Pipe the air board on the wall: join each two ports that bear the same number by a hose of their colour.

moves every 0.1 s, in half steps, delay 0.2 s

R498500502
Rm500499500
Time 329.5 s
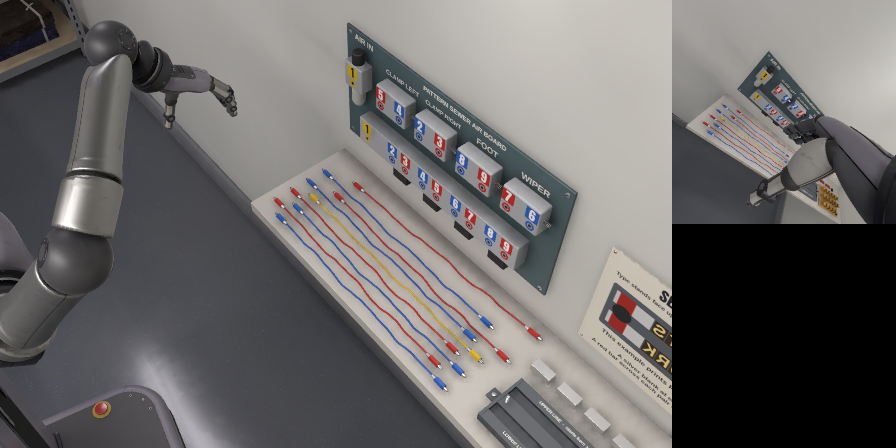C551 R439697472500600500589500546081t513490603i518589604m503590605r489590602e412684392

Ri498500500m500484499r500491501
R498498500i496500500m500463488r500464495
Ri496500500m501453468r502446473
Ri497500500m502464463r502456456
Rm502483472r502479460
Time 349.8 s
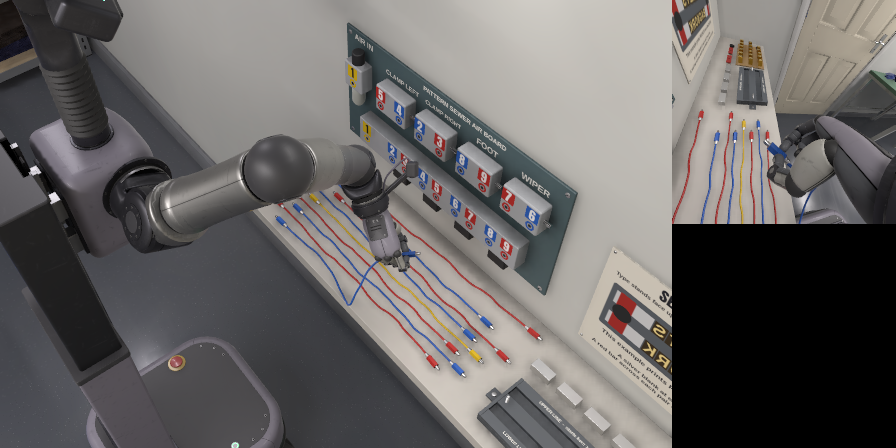C551 R521766457542589519507517402001t515529590i516546591m505538553r491536547e475675423

R460500619513456504500t501509495i502491494
R460508621513456504500t501511494i502489493
R465516622513456504500t501514493i502487491m500500501
R469526621513456504500t502516491i503486489r500499501
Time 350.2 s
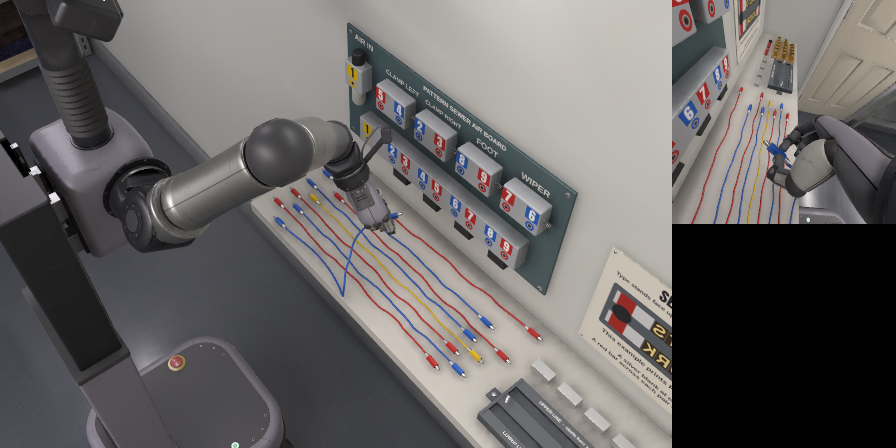C551 R515765475535588533528523407001t515528590i516546591m505538552r491537546e476675429

R474534618513458504500t502518489i503484487
R481542611511466504500t503520487i504482485
R487546600509474503500t503521487
R492542579504484501500
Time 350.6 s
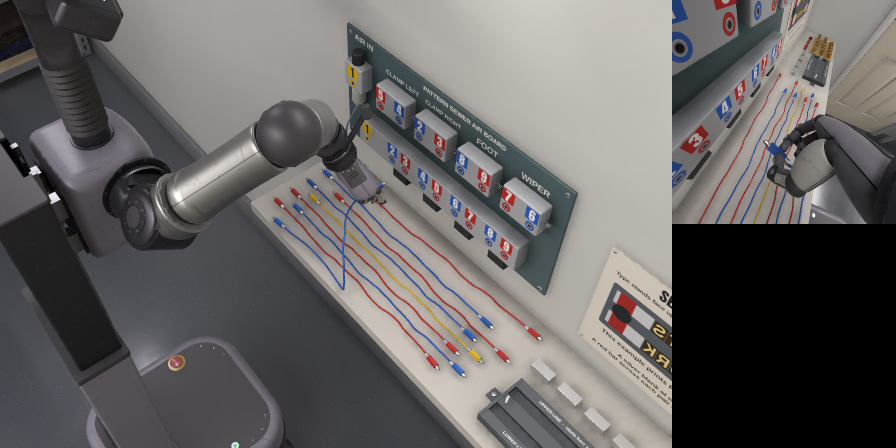C551 R509769496523586546550530419001t515529590i516547591m505538553r491536547e479677440

R496532556
R497518529
Rt502517489i504484488m500500499r500500499
R496500503t502513493i503488492r500501499
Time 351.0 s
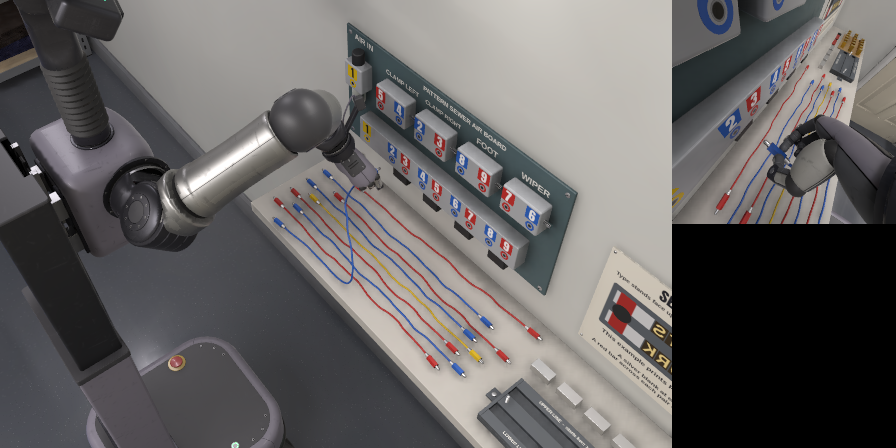C551 R507777511516585551559534426001t515529591i516547591m505538553r491536547e481682451

Rt501509495i502491494
hold
R498498500
hold
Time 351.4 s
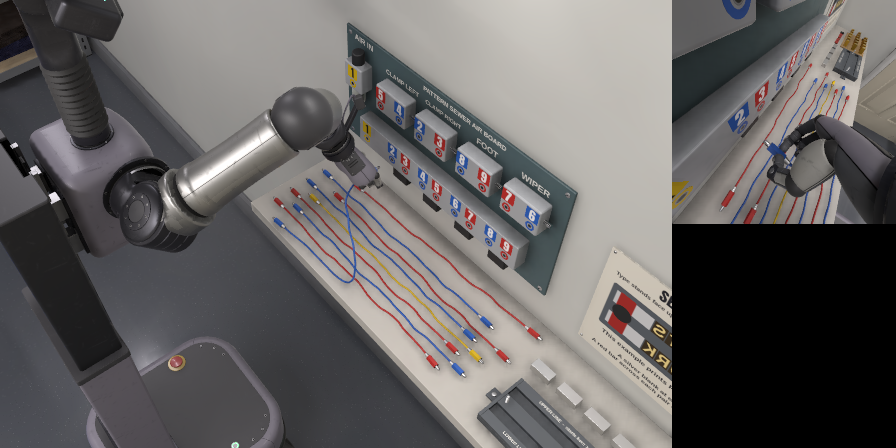C551 R507778512516584551559534427001t515529591i516547591m505538552r491537546e481683453

hold
hold
hold
R509498506500496500500
R519498513500494502500
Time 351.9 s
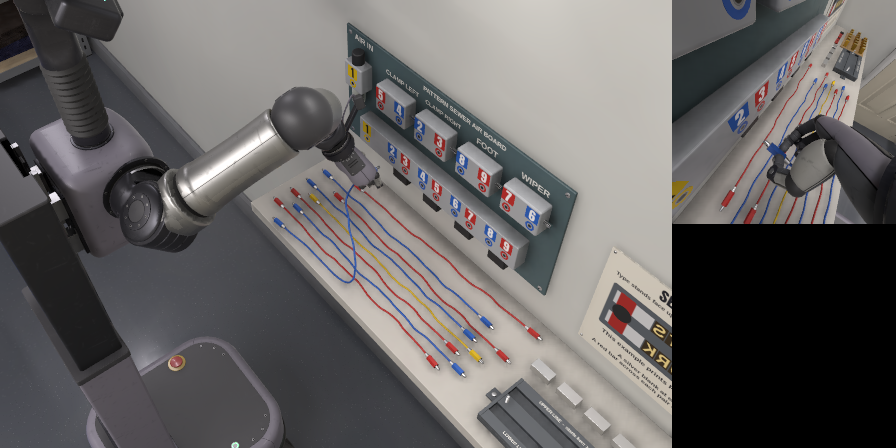C551 R507778512516584551559534427001t515528590i516547591m505538552r491537546e481683453

R530498521500490502500
R535498524498490500500
R530498523493492495500
R522496519486496488500
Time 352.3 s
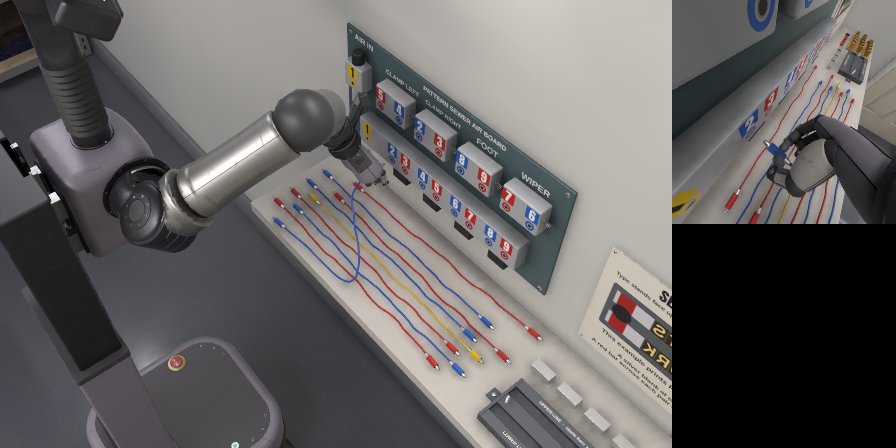C551 R511778514513584552561534429001t515528590i516547591m505538552r491537546e482684453

R511496514476500482500
R506494511469500475500
R504494510466500469500t501511494i502489493m500500501r500499501
R504494511466500467500t502514493i503487491
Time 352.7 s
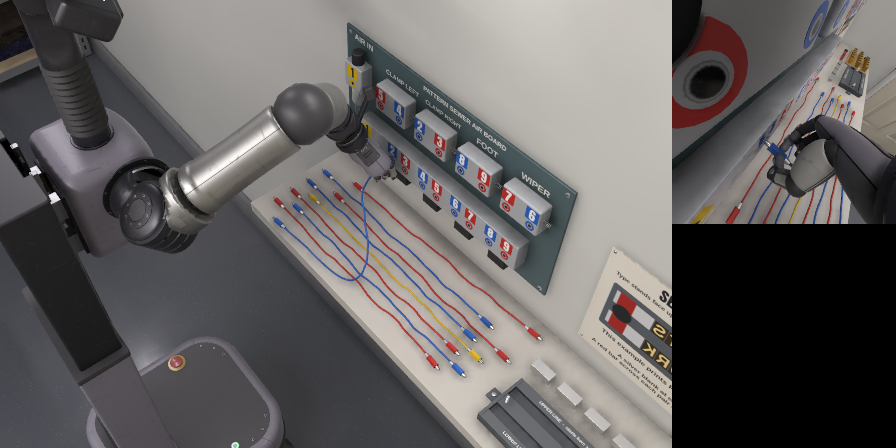C551 R514778517517588544565524428001t514529590i516547591m505538552r491537546e482685458

R504496510473500472500t502516491i503485489
R502496510480500479500t503518490i503483487
R503496508487500486500t504519488i504482485
R503496508t505520487i505481484
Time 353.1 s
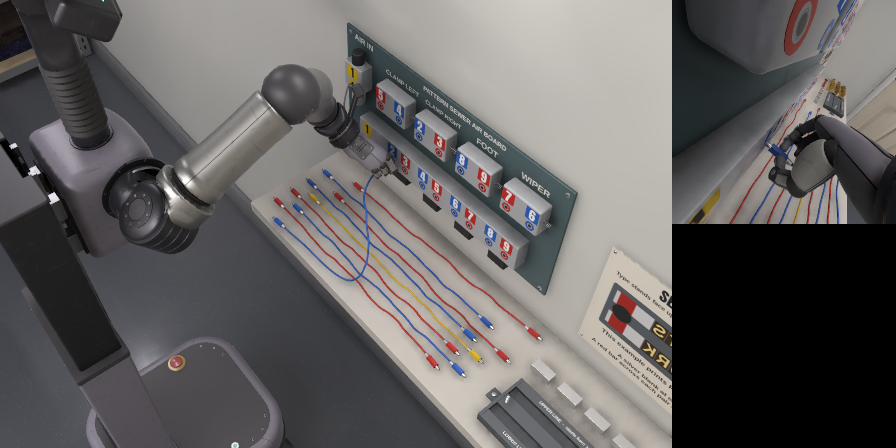C551 R515777517532591528567499425001t513529590i516547591m505538553r491536547e477686470

hold
hold
hold
hold
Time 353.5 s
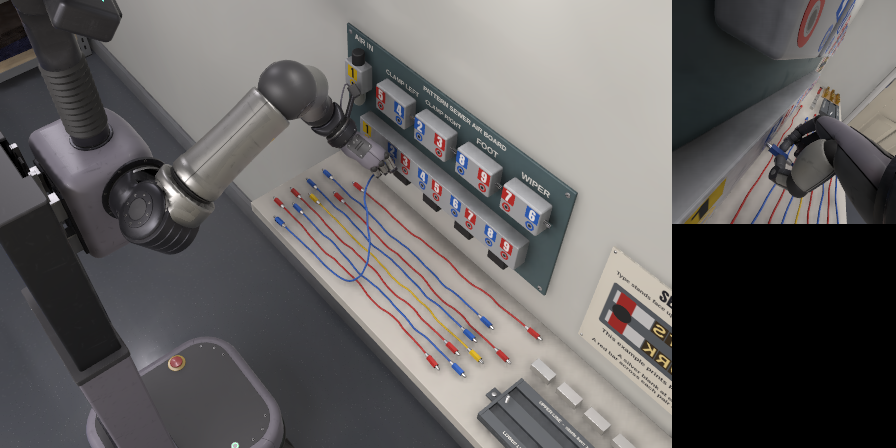C551 R515777517536590524566493426001t513529590i515547591m505538553r491536547e475687473

hold
hold
R504496510509500503500
R506494511517500507500
R506494511527500514500
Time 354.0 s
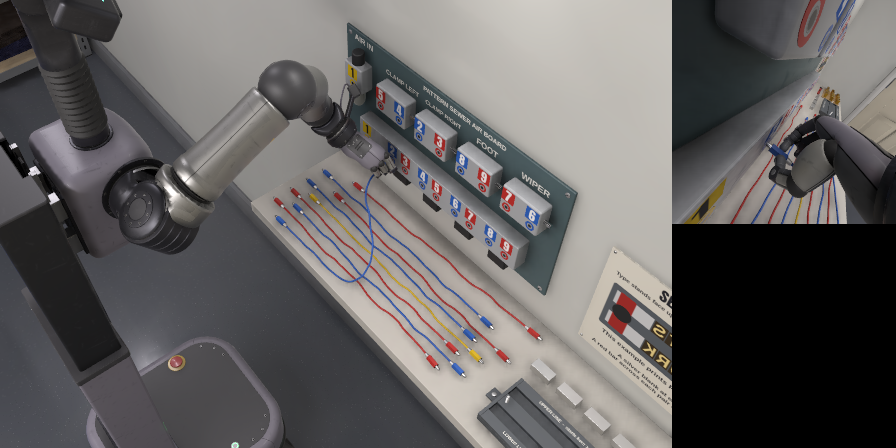C551 R515777517536590524566493426001t513529590i515547591m505538553r491536547e475687473

R508492513534500518500
R506492513538500522500
R508490513539500524500
R508490513534500522500
